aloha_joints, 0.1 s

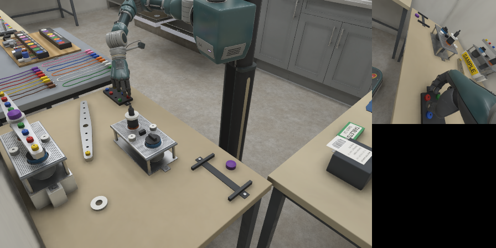R joints 92 65 -110 122 95 -40 -23, 418 -116 845, -1 -1 -100, 30 96 -1, 24, tips 15 27 124, 23 66 125, 7 66 125, -10 40 66, -21 39 59. Torso joints 629. Base. Camera 666 937 1458, -36 -71 -60, -89 46 -1
[1.612, 1.138, -1.912, 2.128, 1.665, -0.702, -0.401, 0.25, 0.015, 0.027, 0.124, 0.023, 0.066, 0.125, 0.007, 0.066, 0.125, -0.010, 0.040, 0.066, -0.021, 0.039, 0.059, 0.629, 0.000, 0.000, 0.000]

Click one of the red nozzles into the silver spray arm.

[1.573, 1.130, -1.926, 2.117, 1.630, -0.668, -0.402, 0.25, 0.015, 0.027, 0.124, 0.023, 0.067, 0.125, 0.006, 0.066, 0.125, -0.010, 0.040, 0.066, -0.021, 0.039, 0.059, 0.629, 0.000, 0.000, 0.000]
